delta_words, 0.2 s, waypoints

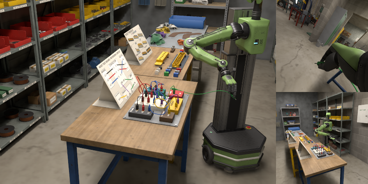R 638 846 1922, 12 95 -28, 11 -30 -95, 0, tips 16 41 124, 15 64 126, 7 45 63, -11 43 55. Base. Camera 1676, 0 40 92, 100 -1 0

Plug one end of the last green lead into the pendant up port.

R left 61 up 28 near 34 tipnear 4 cw 10 tipleft 13 open 1t502517493i502482494m500500500r500500500 B500500500
